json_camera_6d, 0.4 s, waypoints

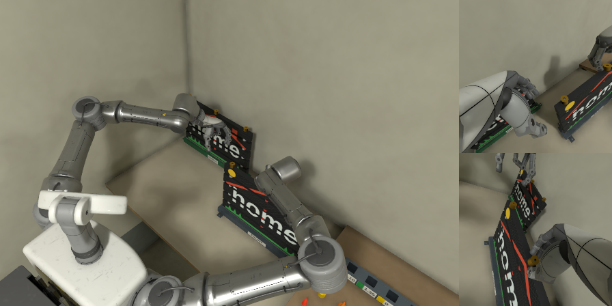R 152 134 1254, -3 74 67, -4 -67 74, 27, tips 15 29 134, 26 72 135, 7 72 135, -11 44 71. L -45 -32 1347, 11 86 51, -81 37 -45, 68, tips 12 -9 134, 26 -93 136, 7 -93 136, -11 -44 71. Base. Camera 1270, 4 -73 -68
{"right": {"position": [0.152, 0.134, 1.254], "rotation": [-0.999, -0.002, -0.050, -0.036, -0.669, 0.743], "gripper": 0.027, "thumb": [0.015, 0.029, 0.134], "index": [0.026, 0.072, 0.135], "middle": [0.007, 0.072, 0.135], "ring": [-0.011, 0.044, 0.071]}, "left": {"position": [-0.045, -0.032, 1.347], "rotation": [0.578, 0.359, -0.733, -0.809, 0.373, -0.454], "gripper": 0.068, "thumb": [0.012, -0.009, 0.134], "index": [0.026, -0.093, 0.136], "middle": [0.007, -0.093, 0.136], "ring": [-0.011, -0.044, 0.071]}, "base": [0.000, 0.000, 0.000]}

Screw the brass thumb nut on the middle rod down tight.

{"right": {"position": [0.152, 0.133, 1.254], "rotation": [-0.656, 0.489, -0.575, -0.754, -0.465, 0.464], "gripper": 0.028, "thumb": [0.015, 0.028, 0.134], "index": [0.026, 0.073, 0.135], "middle": [0.007, 0.072, 0.135], "ring": [-0.011, 0.043, 0.071]}, "left": {"position": [-0.045, -0.032, 1.347], "rotation": [0.578, 0.359, -0.733, -0.809, 0.373, -0.455], "gripper": 0.069, "thumb": [0.011, -0.009, 0.134], "index": [0.026, -0.093, 0.136], "middle": [0.007, -0.094, 0.136], "ring": [-0.011, -0.044, 0.070]}, "base": [0.000, 0.000, -0.001]}
